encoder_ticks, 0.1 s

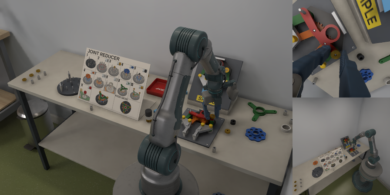R joints -8 24 116 -6 36 141, 522 49 913, 7 -6 -100, 78 -62 9, 32. Torso joints 143. Base. Camera -573 -523 1911, 59 56 -59, 66 -75 -5
1962,2325,3364,1976,2460,3652,32,143,0,0,2048

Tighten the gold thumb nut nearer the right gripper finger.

1965,2323,3369,2012,2441,3289,32,143,0,0,2048
